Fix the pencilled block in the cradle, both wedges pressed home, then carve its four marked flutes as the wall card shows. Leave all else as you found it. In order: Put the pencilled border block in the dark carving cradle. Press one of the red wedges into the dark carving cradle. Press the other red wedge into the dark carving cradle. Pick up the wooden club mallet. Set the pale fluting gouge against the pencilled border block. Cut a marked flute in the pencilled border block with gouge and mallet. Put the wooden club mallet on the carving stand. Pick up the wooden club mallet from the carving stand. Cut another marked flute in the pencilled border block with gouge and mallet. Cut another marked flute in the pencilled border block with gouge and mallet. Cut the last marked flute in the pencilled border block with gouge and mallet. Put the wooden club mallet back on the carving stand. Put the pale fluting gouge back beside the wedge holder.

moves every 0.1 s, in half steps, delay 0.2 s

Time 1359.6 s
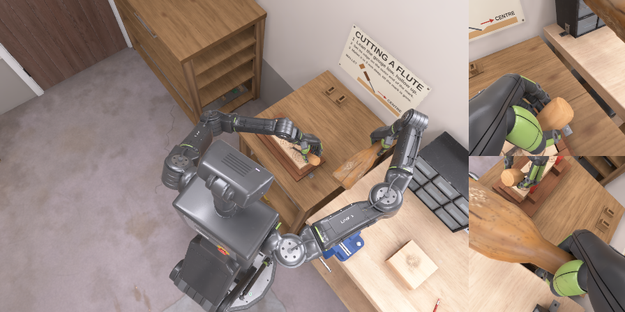C565 R629799391523590463439543567000t513550620i521546623m503547622r487547622l473548608e604748327 L571825397517590459412495453032t515479625i522431625m504433625r488436622l473435609e468798424

hold
hold
Lt502462486m500510496
hold
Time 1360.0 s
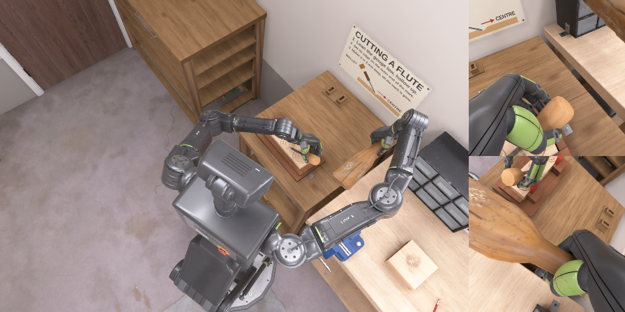C565 R629799391523590463439543567000t513550620i521546623m503547622r487547622l473548608e604748327 L571825397517590459412495453032t517479624i522431625m504433625r487437621l473435609e468798424

L496498497
hold
L497494499
L497486504
L498486505
L497498504
Rt510532479i497472480 L498506501
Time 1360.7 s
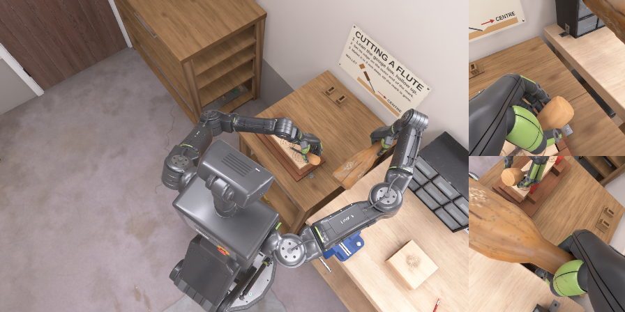C565 R629799391523590463439543567000t513550620i521546623m503547622r487547622l473548608e604748327 L571825398517590460412495453032t517479625i522431625m503433625r487437621l473435609e468798424

hold
hold
Lt501462486
hold
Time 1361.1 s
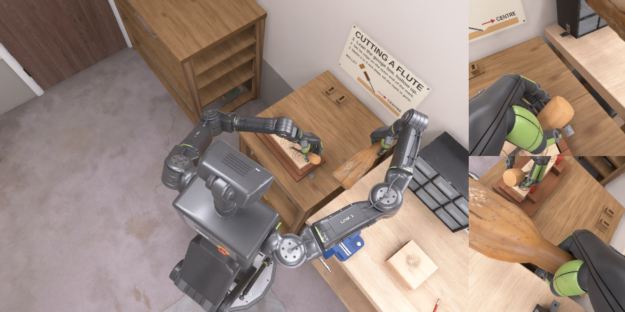C565 R629799391523590463439543567000t513550620i521546623m503547622r487547622l473548608e604748327 L572825398517590459412495453032t517479625i522431625m503433625r487437621l473435609e468798424

hold
hold
L495498503
hold
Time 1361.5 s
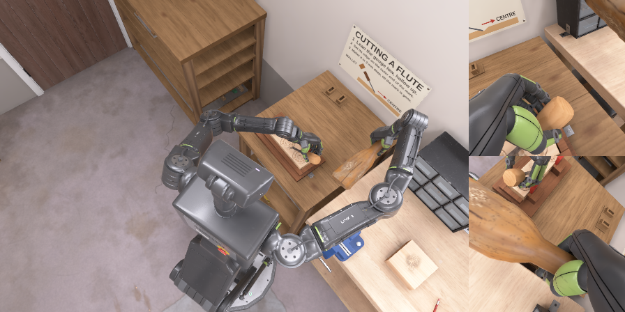C565 R629799391523590463439543567000t513550620i521546623m503547622r487547622l473548608e604748327 L572825398517590460412495453032t516479624i522431625m503433625r487437621l473435609e468798424

hold
L496496500
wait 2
L495496498
L494496497
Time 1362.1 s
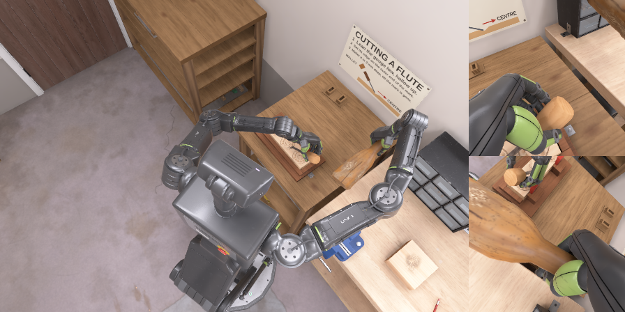C565 R629799391523590463439543567000t513550620i521546623m503547622r487547622l473548608e604748327 L571825399517590460412495453032t516479624i522431625m503433625r487437621l473435609e468798424

Lt500462486m501510496
hold
hold
L495490498
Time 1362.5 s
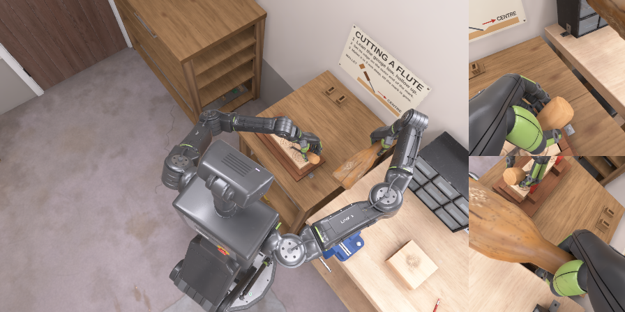C565 R629799391523590463439543567000t513550620i521546623m503547622r487547622l473548608e604748327 L571825399517590460412495453032t515479624i522431625m503432625r487437622l473435609e467798424

L496486497
L496492497
L496504497
hold
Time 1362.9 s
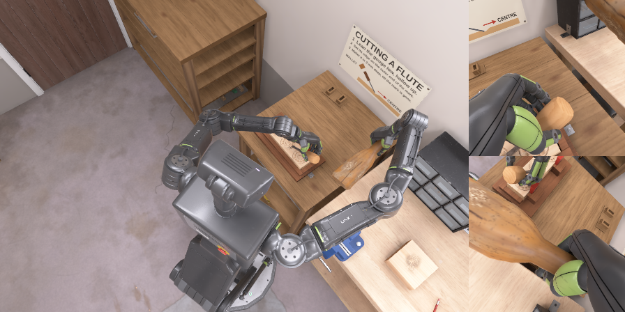C565 R629799391523590463439543567000t513550620i521546623m503547622r487547622l473548608e604748327 L571824398517590460412495453032t515479624i522431625m504432625r487436622l473435609e467798424

hold
hold
L496492500
L495486498
L495492498
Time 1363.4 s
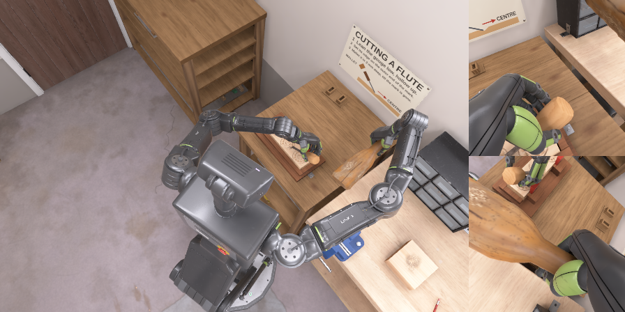C565 R629799391523590463439543567000t513550620i521546623m503547622r487547622l473548608e604748327 L571825398517590459412495453032t515479624i522431625m504432625r487436622l473435609e467798424

L495502498e501496502
L496506497
hold
hold
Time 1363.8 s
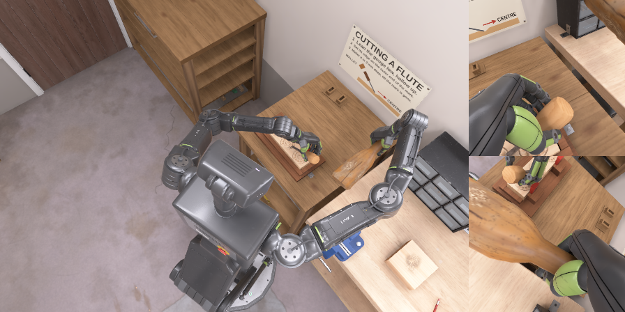C565 R629799391523590463439543567000t513550620i521546623m503547622r487547622l473548608e604748327 L570824398517590460412495453032t515479624i522431625m504432625r487436622l473435609e467798425

hold
Rt510531480i497471480 L496492500
L496488502
L498494501t503462486
L498502501
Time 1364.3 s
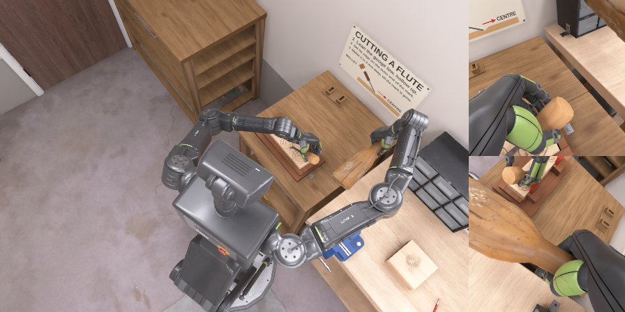C565 R629799391523590463439543567000t513550620i521546623m503547622r487547622l473548608e604748327 L570825398517590459412495453032t515479624i522431625m504432625r487436622l473435609e467798425

L497504499
hold
hold
hold
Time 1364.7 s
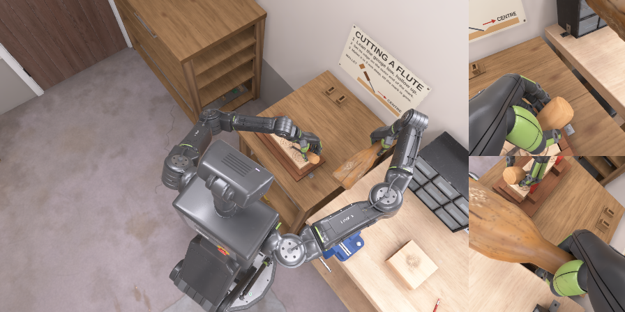C565 R629799391523590463439543567000t513550620i521546623m503547622r487547622l473548608e604748327 L571825399517590460412495453032t515479624i522431625m504432625r487436622l473435609e467798425

L495496498
L493496499
L493496499
hold
hold
